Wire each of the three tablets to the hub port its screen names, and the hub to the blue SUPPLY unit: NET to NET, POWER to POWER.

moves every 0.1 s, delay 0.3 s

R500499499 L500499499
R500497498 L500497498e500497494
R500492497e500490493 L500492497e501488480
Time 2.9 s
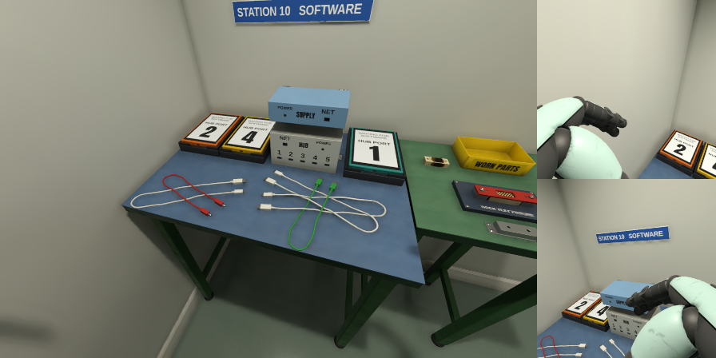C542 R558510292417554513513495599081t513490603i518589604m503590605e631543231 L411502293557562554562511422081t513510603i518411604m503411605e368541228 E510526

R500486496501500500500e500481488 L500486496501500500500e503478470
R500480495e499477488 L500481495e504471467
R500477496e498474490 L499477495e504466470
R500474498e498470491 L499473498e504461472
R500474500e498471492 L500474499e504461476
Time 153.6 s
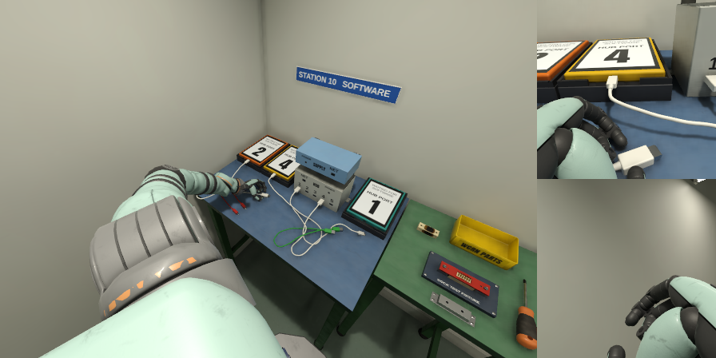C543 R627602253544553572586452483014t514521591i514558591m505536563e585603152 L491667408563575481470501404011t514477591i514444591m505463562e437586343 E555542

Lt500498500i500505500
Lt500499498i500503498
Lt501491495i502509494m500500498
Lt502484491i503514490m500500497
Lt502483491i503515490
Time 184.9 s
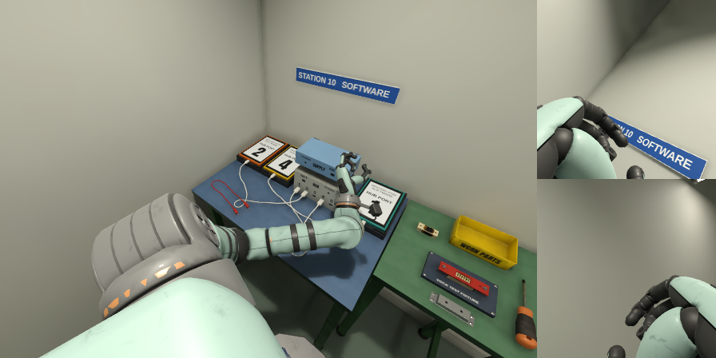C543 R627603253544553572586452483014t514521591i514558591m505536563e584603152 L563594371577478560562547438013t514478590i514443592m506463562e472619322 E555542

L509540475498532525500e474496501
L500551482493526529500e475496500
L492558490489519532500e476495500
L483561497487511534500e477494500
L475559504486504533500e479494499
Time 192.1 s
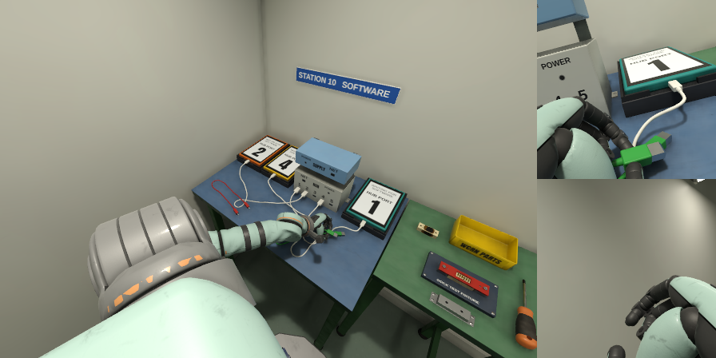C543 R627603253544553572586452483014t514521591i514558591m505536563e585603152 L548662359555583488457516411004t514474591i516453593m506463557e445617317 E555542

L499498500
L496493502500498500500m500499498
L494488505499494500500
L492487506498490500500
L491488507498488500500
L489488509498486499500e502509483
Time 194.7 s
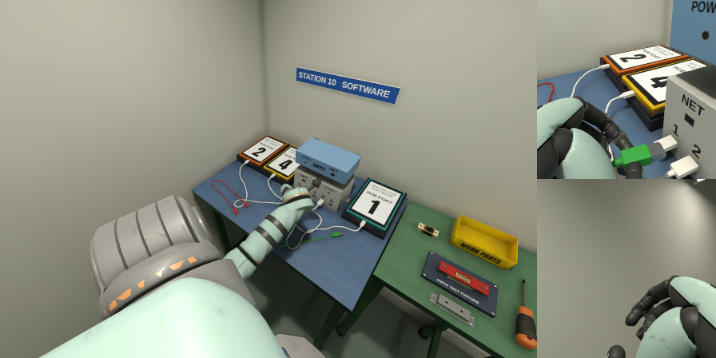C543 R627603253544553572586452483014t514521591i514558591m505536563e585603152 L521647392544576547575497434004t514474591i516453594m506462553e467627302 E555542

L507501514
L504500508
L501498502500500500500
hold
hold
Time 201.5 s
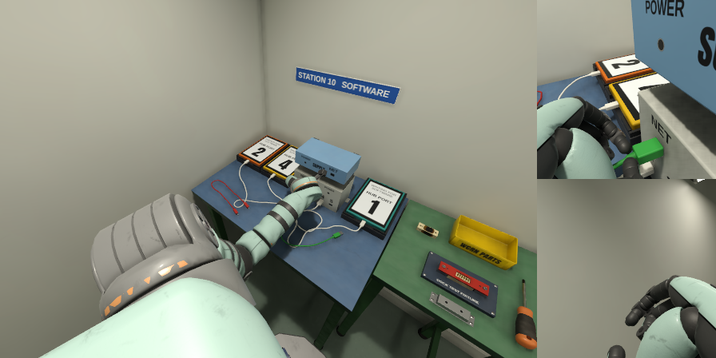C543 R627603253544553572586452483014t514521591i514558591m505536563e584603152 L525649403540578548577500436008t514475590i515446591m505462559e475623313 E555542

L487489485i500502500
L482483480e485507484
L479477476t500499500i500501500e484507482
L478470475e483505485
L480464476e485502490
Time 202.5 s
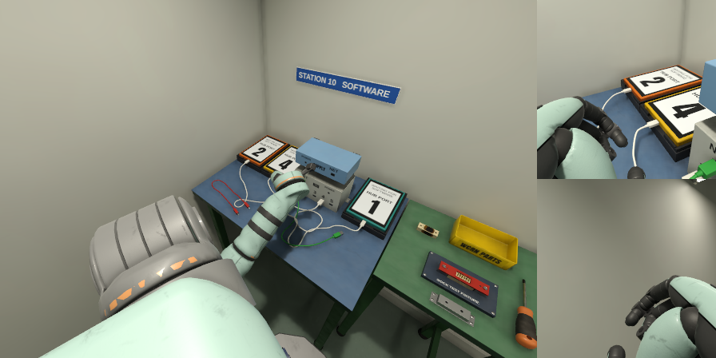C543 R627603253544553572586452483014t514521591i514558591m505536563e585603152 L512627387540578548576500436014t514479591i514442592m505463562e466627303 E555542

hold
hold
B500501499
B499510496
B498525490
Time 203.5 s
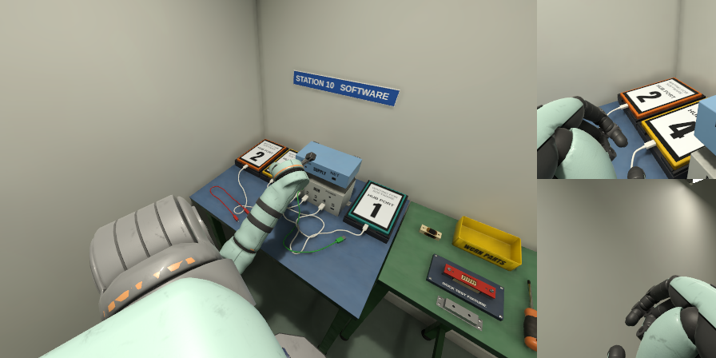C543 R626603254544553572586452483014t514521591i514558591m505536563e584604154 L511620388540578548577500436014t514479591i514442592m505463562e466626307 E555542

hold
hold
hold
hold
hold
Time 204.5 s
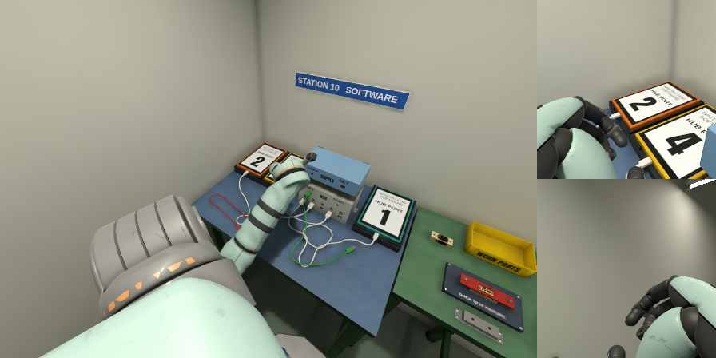C543 R627602253544553572586452483014t514521591i514558591m505536563e585603151 L512621387540578548577500436014t514479591i514442592m505463562e468626305 E555542

L498499501
L498500504501502500500
L498501507503504500500
L498503510505505500500
L498504514507507501500e477495507
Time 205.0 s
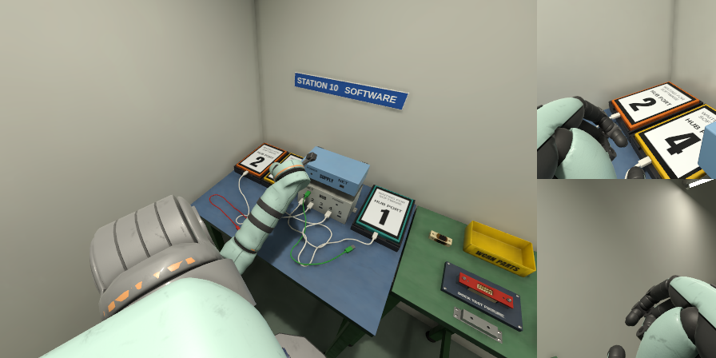C543 R627603253544553572586452483014t514521591i514558591m505536563e585603152 L512620388540578548576501435014t514479591i514442592m505463562e466626307 E555542

L497505516508510501500e472493508
L496507518509513502500e465490510
L495508518510516503500e460485511
L494509517510519503500
L492511514510522504500
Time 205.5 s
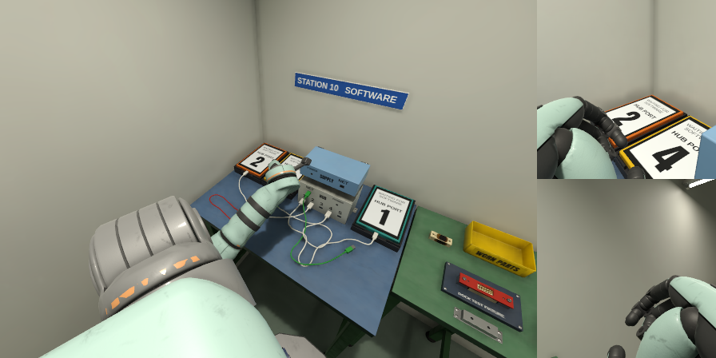C543 R627603253544553572586452483014t514521591i514558591m505536563e585603152 L511624396546573551564512424014t514479591i514442592m505463562e452622311 E555542

L489513509509524505500
L487514504508526506500
L484516499506528507500e457459514
L479516493504529507500e460452516
L475515487501530507500e467451514
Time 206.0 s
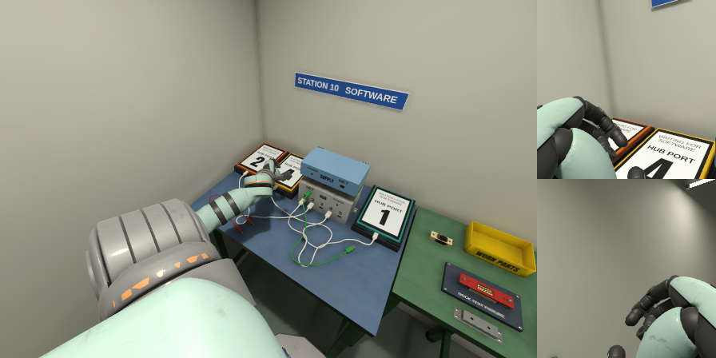C543 R627603253544553572586452483014t514521591i514558591m505536563e585603152 L508630403558569543531530410014t514479591i514442592m505463562e434612316 E555542

L471514482498530507500
L467511478496530507500
L465506475493528507500
L464501474491526506500
L464497474490524505500
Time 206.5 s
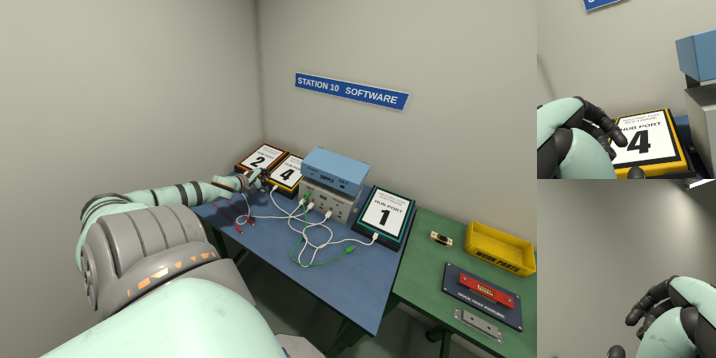C543 R627603253544553572586452483014t514521591i514558591m505536563e585603152 L493641394563578506469532411014t514479591i514442592m505463562e413582325 E555542

L465493476489521504500e503460515
L468489478489518504500
L473486481489515503500
L478486484490512503500
L482487488492509502500e508479508
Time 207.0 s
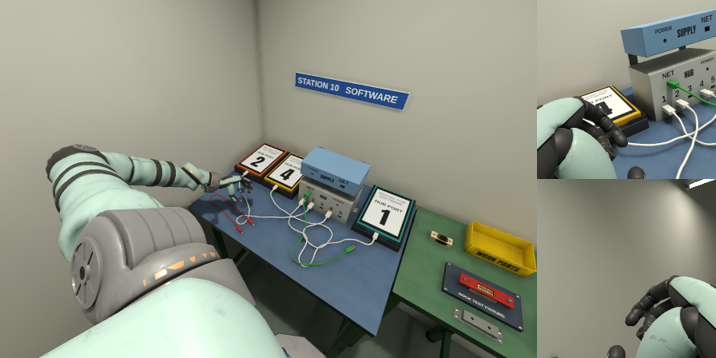C543 R627602253544553572586452483014t514521591i514558591m505536563e585603152 L473639380550580467432512428014t514479591i514442592m505463562e411559332 E555542

L487489491494506501500
L493492494496504501500
L497496496
L499498498499501500500
hold
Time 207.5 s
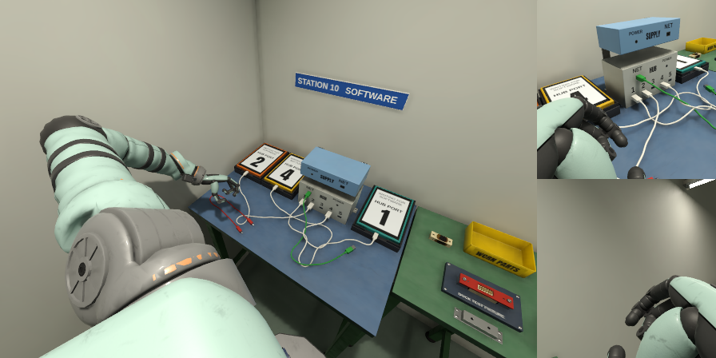C543 R627603253544553572586452483014t514521591i514558591m505536563e585603152 L465634374541576450422501437014t514479591i514442592m505463562e414550335 E555542

hold
hold
hold
L501498499
L501497499
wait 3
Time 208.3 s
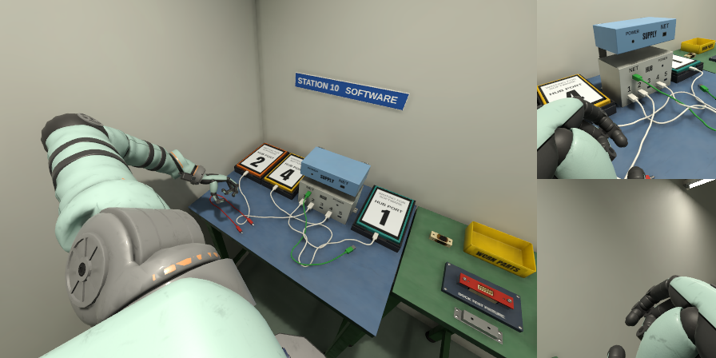C543 R627603253544553572586452483014t514521591i514558591m505536563e585603152 L464634373540575448421500439014t514479591i514442592m505463562e415550335 E555542

L500514499t500499499i500502499
L500531499t501494498i501507498m500500499
L500536499t500499500i500502500m500501500
L500536499t501493498i501506498m500500498
L500535499t500501501i500497501m500500501
L500532499t500502501
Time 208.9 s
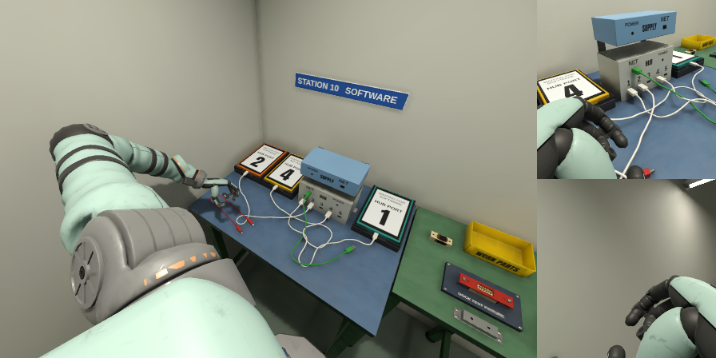C543 R627603253544553572586452483014t514521591i514558591m505536563e585603152 L464641373541575448421500439011t514477590i515445591m505463562e414557335 E555542

L500519499
L500505499
hold
hold
L505501493
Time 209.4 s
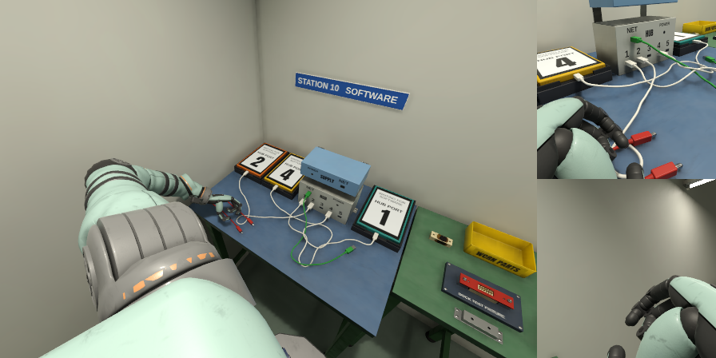C543 R627603253544553572586452483014t514521591i514558591m505536563e585603152 L464659373541575448421500439010t514477590i515444591m505463562e418574334 E555542

L509506487500499501500
L510509486
L508510488
L505510492
L503509495
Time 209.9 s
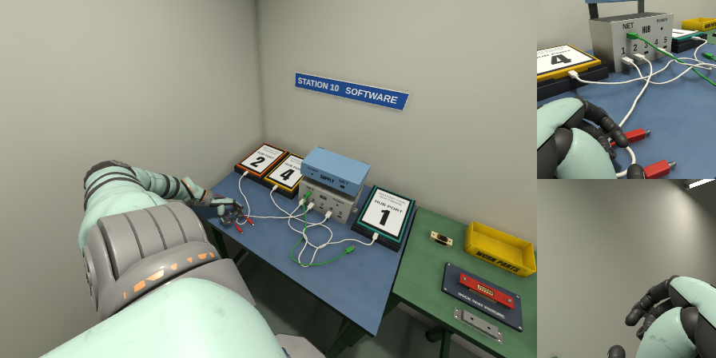C543 R627603253544553572586452483014t514521591i514558591m505536563e585603152 L466661370540575448421500438011t514477591i515444591m505463563e417575334 E555542

L502507497
L500504499
L500501500
L500499499
hold
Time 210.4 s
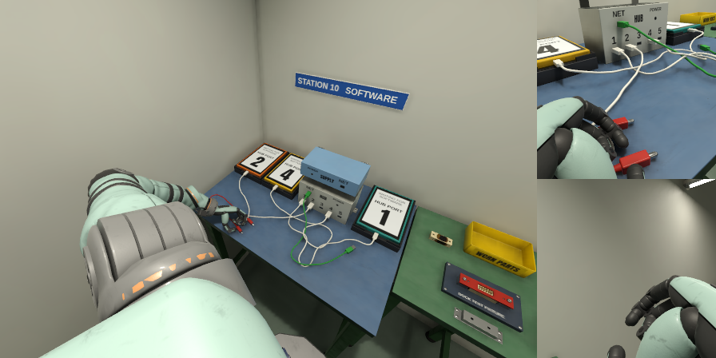C543 R627603253544553572586452483014t514521591i514558591m505536563e585603152 L469667367540575448422499438011t514477591i515444591m505463563e418579332 E555542

hold
Lt500497500i500503500
Lt500495500i500505500
hold
Li500505500
Li500505500
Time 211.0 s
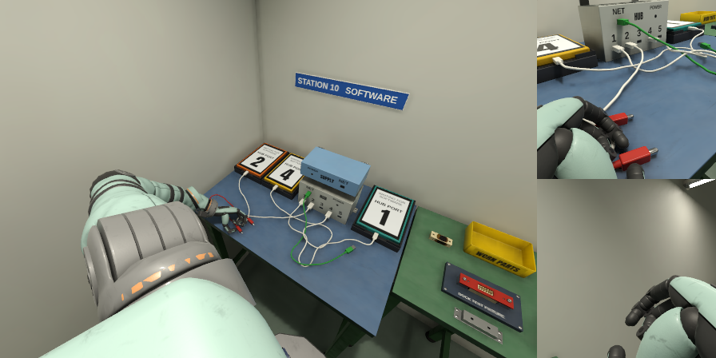C543 R627603253544553572586452483014t514521591i514558591m505536563e585603152 L469667367540576448422499438009t514476591i515445591m505463563e418580332 E555542

Lt500499500i500505500
Lt500498500i501505500
Lt501499498i501503498m500500499
Lt501491495i502509494m500500497
Lt502485490i503514489
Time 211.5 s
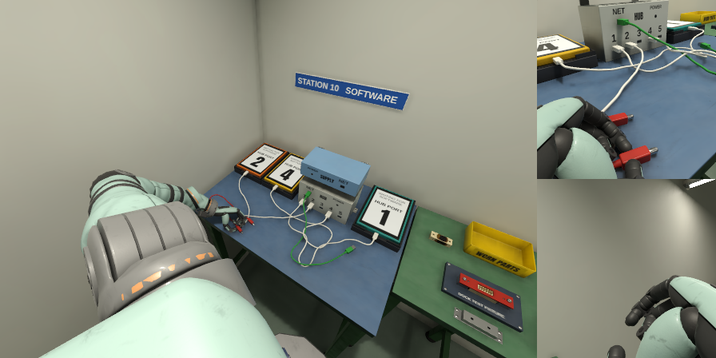C543 R627603253544553572586452483014t514521591i514558591m505536563e585603152 L469667367540576448422499438002t514472591i515452592m506463563e418580332 E555542

Lt502483490i503515489m500500497
L500495499t502482490i503517489m500500497
L500490499
L500486499m500500497
L501485499i503517488
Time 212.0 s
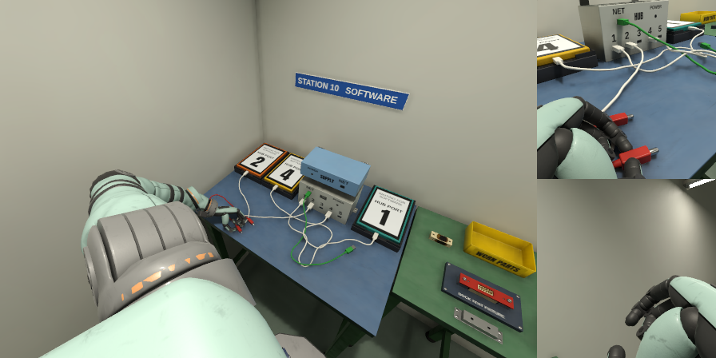C543 R627603253544553572586452483014t514521591i514558591m505536563e585603152 L469667367540576448422499438001t515472590i516453592m506463559e418579332 E555542

L500490499
L500495499t503482489i503517487m500500498
hold
hold
L506493499500498500500m500499498
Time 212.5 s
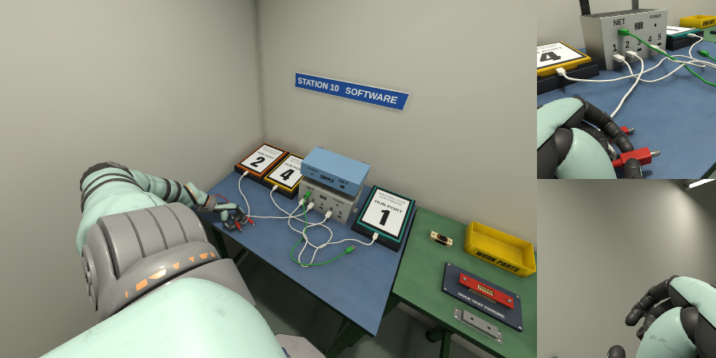C543 R627603253544553572586452483014t514521591i514558591m505536563e585603152 L469662367540576448422499438001t514472590i516453592m506463555e416574333 E555542

L512488499501495500500
L514487498501491500500
L515488496500488500500
L518489495500485500500
L520489495500483500500
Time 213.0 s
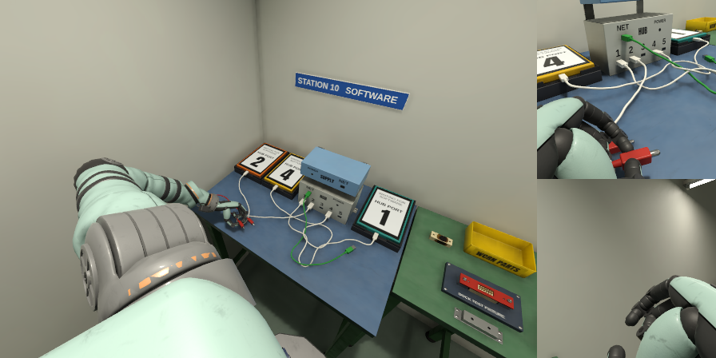C543 R627603253544553572586452483014t514521591i514558591m505536563e585603152 L472659367543576451425500434002t514472590i516453592m506462553e415572333 E555542

L521489495500482500500
L521491495500482500500
L521492495500482500500
L522492495500482500500
L522493495500482500500
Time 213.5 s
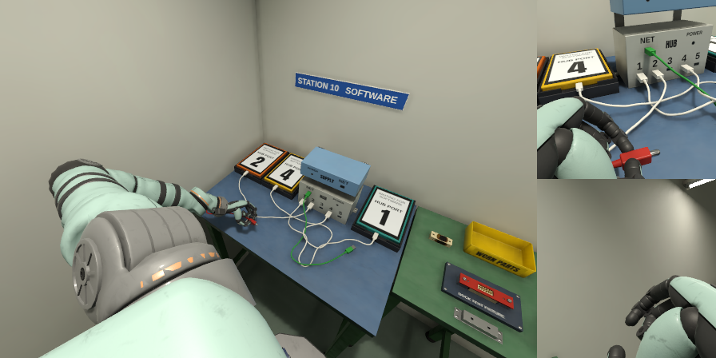C543 R627603253544553572586452483014t514521591i514558591m505536563e585603152 L485653365556576468452499412002t514472590i516453592m506462553e409570326 E555542

L522493495500482500500
L522494494500482500500e503531482
L522494495501482500500e508535482
L523495496501483501500e513540481
L523495496500483501500e519542481
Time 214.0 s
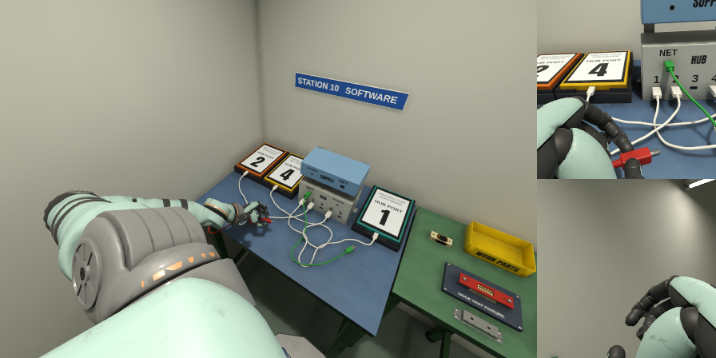C543 R627603253544553572586452483014t514521591i514558591m505536563e585603152 L497650363564576489485498401002t514472590i516453592m506462553e407583316 E555542

L523496495500482500500e524542481
L523496496500482500500e530543480
L523496497500482501500e536542480
L523497497500482501500
L524497497500482500500
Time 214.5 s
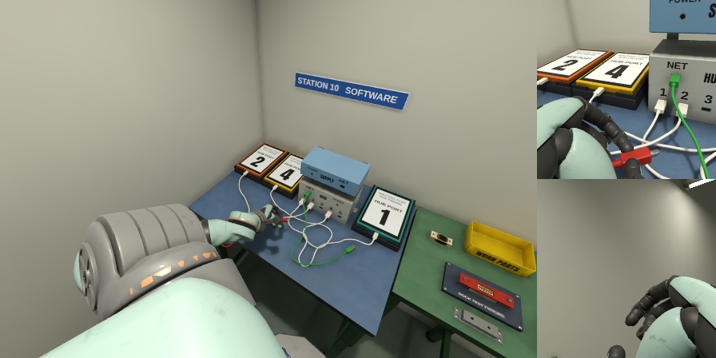C543 R627603253544553572586452483014t514521591i514558591m505536563e585603152 L509648362564576509516498401002t514472590i516453592m506462553e415601308 E555542

L524497497500482500500
L524497498500482500500
L524498499500483500500e552519486
L523498500500483501500e552514489
L523498501500482500500e553509489
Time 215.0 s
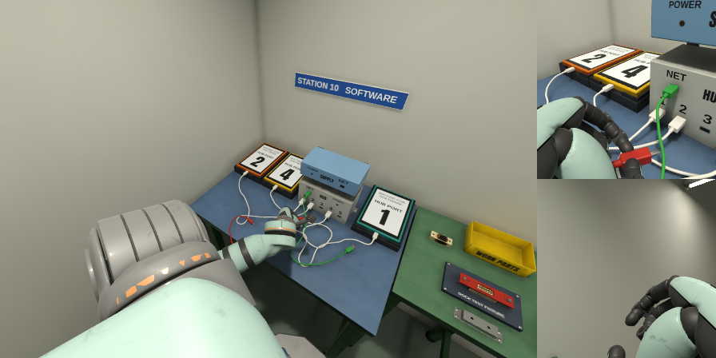C543 R627603253544553572586452483014t514521591i514558591m505536563e585603152 L523647362556576532552497415002t514472590i516453592m506462553e445625294 E555542

L524498501500482500500e553505491
L523499502500482500500e552501494
L522500504500483500500e549497497
L522499505500485500500e543494504
L523500508500490500500e533492515
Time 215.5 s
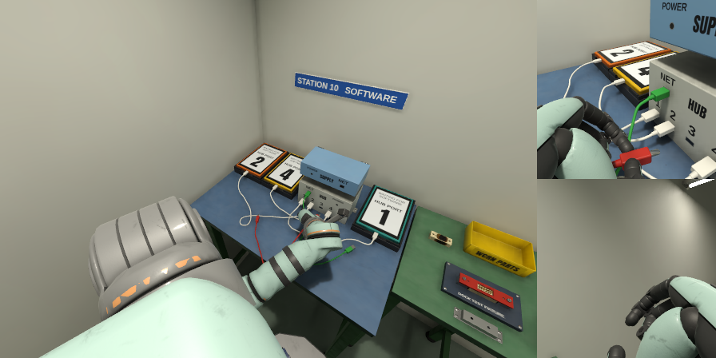C543 R627603253544553572586452483014t514521591i514558591m505536563e585603152 L536647363542577549578497437002t514472590i516453592m506462553e474629289 E555542

L523501513e525492519
L518501514
L512500512
L505499507
L500499502
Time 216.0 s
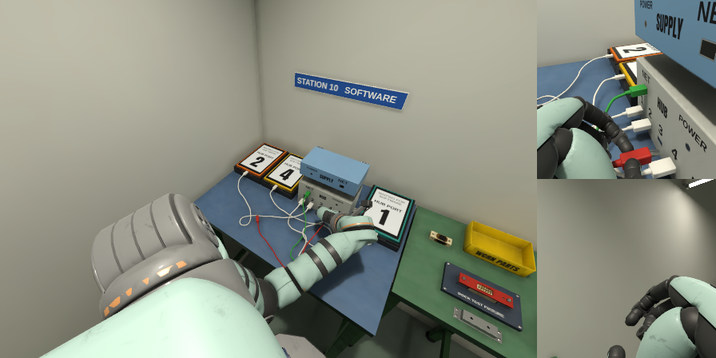C543 R626603253544553572586452483014t514521591i514558591m505536563e584603152 L548648368534577554586498450002t514472590i516453592m506462553e491625295 E555542

hold
hold
hold
hold
hold
L498499501
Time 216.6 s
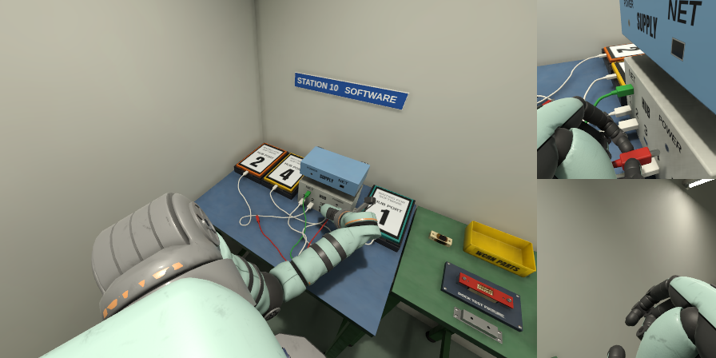C543 R626603253544553572586452483014t514521591i514558591m505536563e584603152 L550648370534577554586497449002t514472590i516453592m506462553e492625297 E555542

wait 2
Lt504482489i504517486
hold
L500499501
L501498502
L501498503
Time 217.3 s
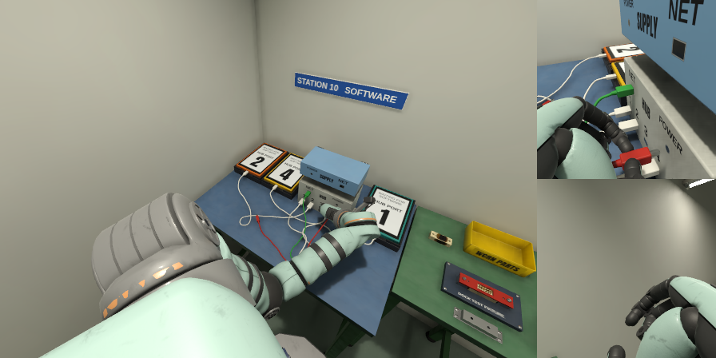C543 R626603253544553572586452483014t514521591i514558591m505536563e584603152 L550648371534577554586497449002t515472590i516453592m506462553e492625297 E555542

L501499503
L501499502
L501498502
L501498502
L501498502500500500500
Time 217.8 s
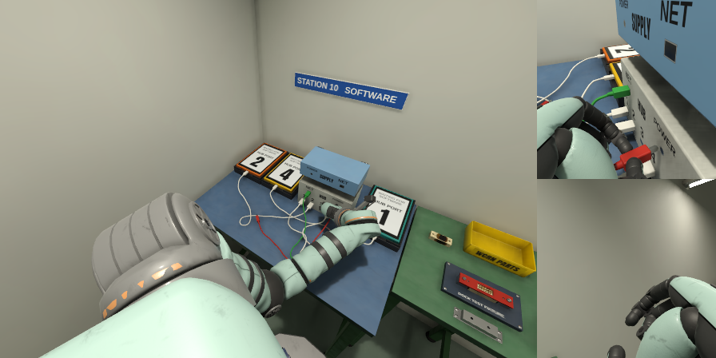C543 R626603253544553572586452483014t514521591i514558591m505536563e584603152 L551648372534577554586497449002t516472591i515453592m506462553e493624298 E555542

hold
hold
hold
L500499500
L501499498
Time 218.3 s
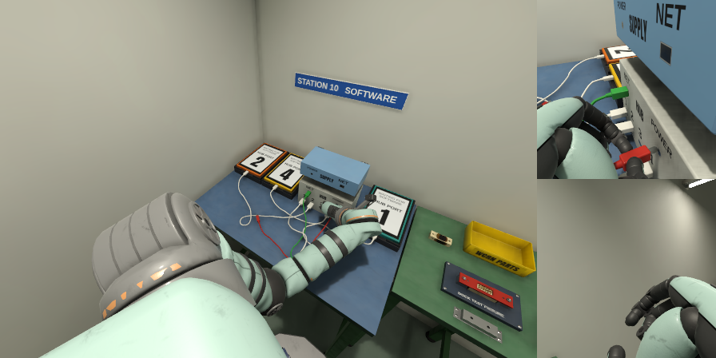C543 R627603253544553572586452483014t514521591i514558591m505536563e585603153 L551648373534577554586498450002t517472591i516453591m506462553e494624299 E555542

L501499496
L500499496
L499499497
hold
hold
hold
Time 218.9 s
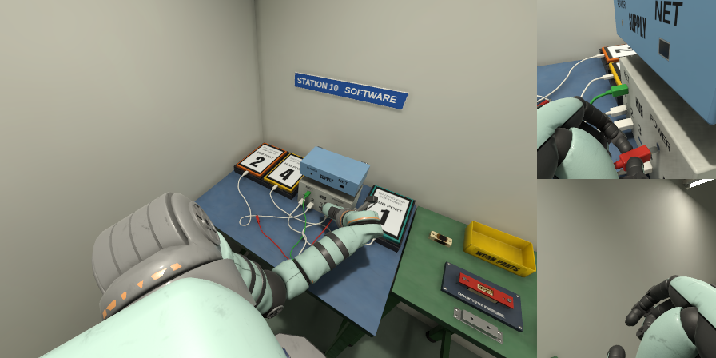C543 R626603253544553572586452483014t514521591i514558591m505536563e584603152 L552648371534577554586497450002t517472591i516454591m506462553e494624297 E555542

L498499500501504499500
L497499501503508498500
L496499501503509498500
L496498501503508498500
L497499500502505499500
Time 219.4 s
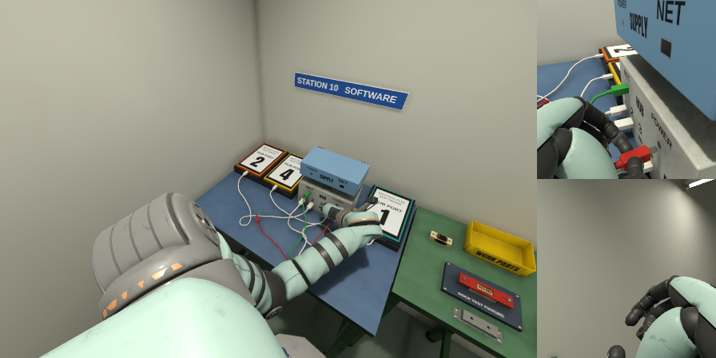C543 R626603253544553572586452483014t514521591i514558591m505536563e584603152 L552648371536576554585497447002t517472591i516454591m506462553e492624297 E555542

hold
hold
L500498500t501481489i504517487
hold
hold
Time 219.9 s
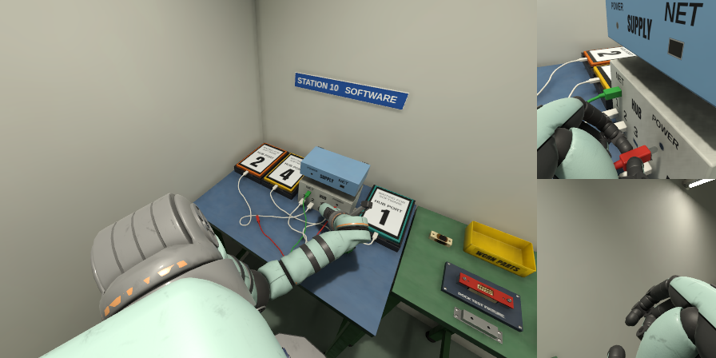C543 R627603253544553572586452483014t514521591i514558591m505536563e585603152 L551648371543573553578498438002t517472591i516454591m506462553e485626299 E555542

L499498500
L500498501
hold
L501499502
L501499503
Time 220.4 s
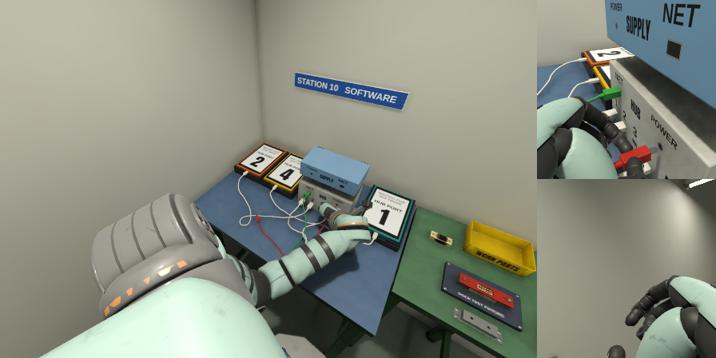C543 R627603253544553572586452483014t514521591i514558591m505536563e584603152 L551648371543573553578498438002t517472591i516454592m506462553e486626299 E555542

L500498502
L500498501
L500499501
hold
hold
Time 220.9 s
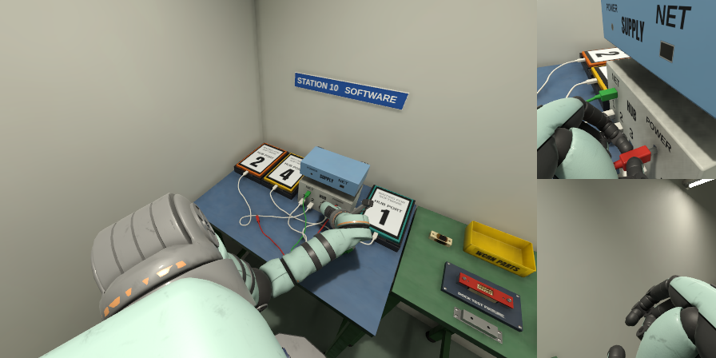C543 R627603253544553572586452483014t514521591i514558591m505536563e585603152 L552648372543573553578498438002t516472591i516453592m506462553e487626300 E555542

L500499502t502475482i506522480
L500499503501501500500t502473480i506523478
L500499504t503472479i507525477
L501500504
L502499505t503472479i507525476
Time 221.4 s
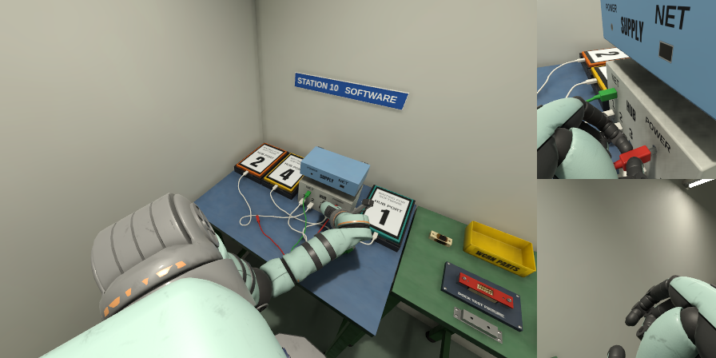C543 R627603253544553572586452483014t514521591i514558591m505536563e585603153 L552648373544573553578498438002t516472591i516453592m506462553e486626300 E555542

L503499506
L504500506
L504500507
hold
hold
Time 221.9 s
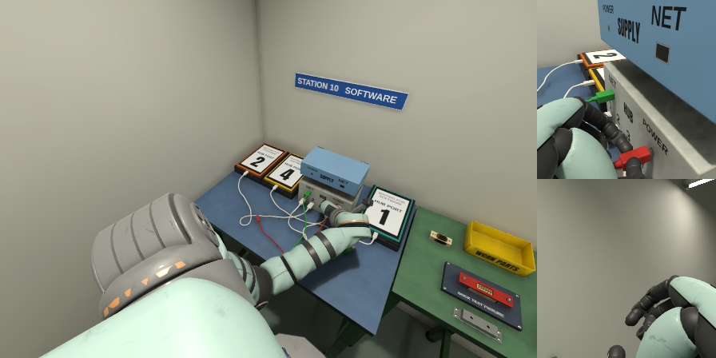C543 R627603253544553572586452483014t514521591i514558591m505536563e585603153 L553648374544573553578499437001t515472591i515453592m506462553e488625302 E555542

hold
hold
hold
L501500503
L502500504
L502500505
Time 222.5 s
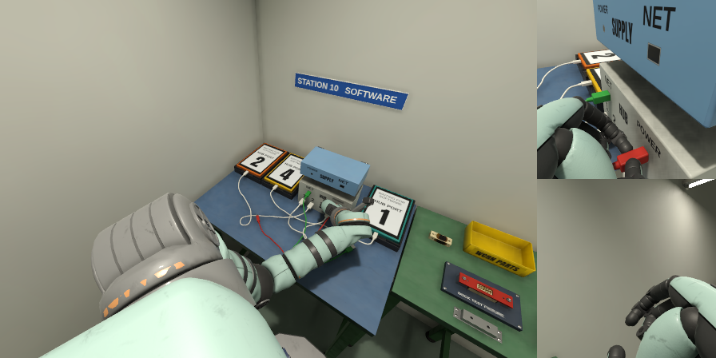C543 R627603253544553572586452483014t514521591i514558591m505536563e585603153 L553648375544573553578499437001t515472591i515453592m506462553e488625302 E555542

L503500506
hold
hold
hold
L501501503t502484490i503515490
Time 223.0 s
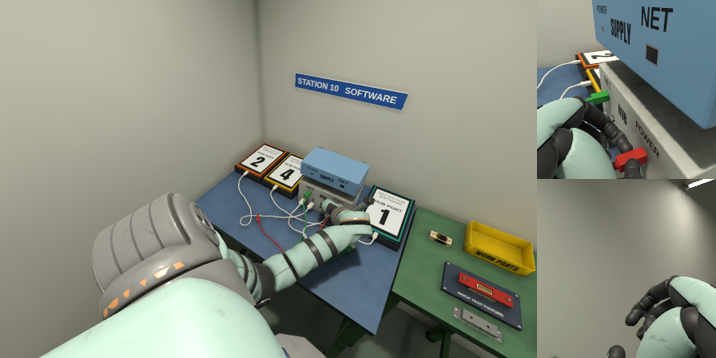C543 R627603254544553572586452483014t514521591i514558591m505536563e585603153 L554648376544573553578499437001t514471591i515453592m506462553e489625303 E555542

L499501501t501500500i500501500
Lt500501500i500499500
Lt500502500i500498500
Lt500502500i500497500
L497497499t500503500i500497500
L493491493t499507500i498491500m500501504
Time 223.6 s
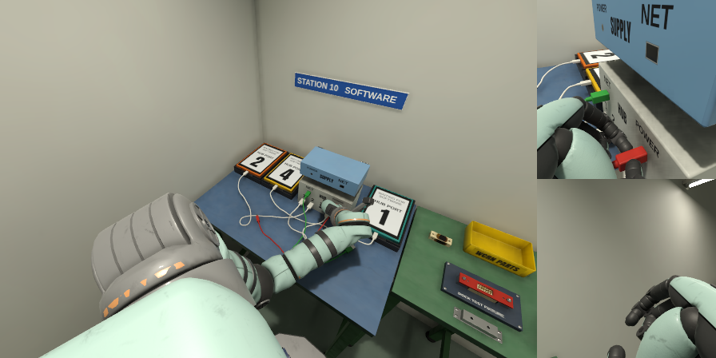C543 R627603253544553572586452483014t514521591i514558591m505536563e584603152 L553648375544573553578499437004t514473591i516452592m506462553e488625302 E555542

L489485487m500500505
L485479481t500503499m500500505
L482475477m500500505e488506482
L480472475500500500500m500501504e488505481
L480470475m500501504e491504479
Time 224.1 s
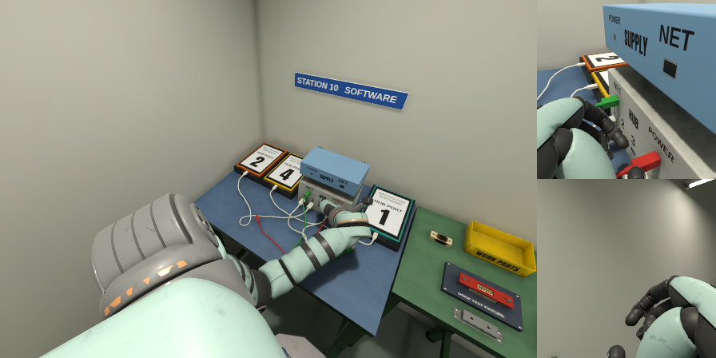C543 R626603253544553572586452483014t514521591i514558591m505536563e584603152 L549643369544573553578498437015t514480591i514443592m506463557e485627296 E555542

L483472480i500500499e494502485
L488477486e496501496
L494486493e498500502
hold
L499498500
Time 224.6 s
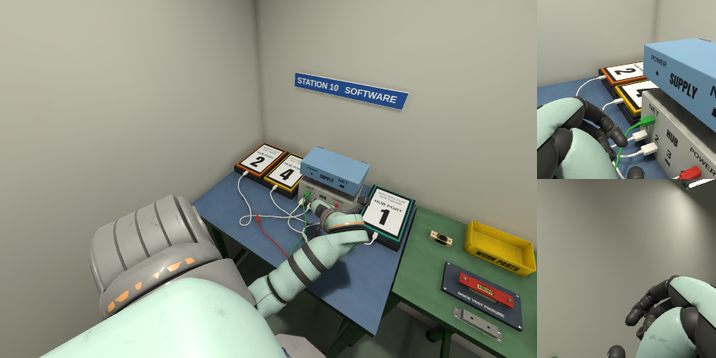C543 R627603253544553572586452483014t514521591i514558591m505536563e585603152 L540629359544573552578498437014t514479590i514442592m506464562e480628288 E555542

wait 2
L499499500
hold
L502500500499502500500
L507503500499506500500
L512505500498510500500e497500502
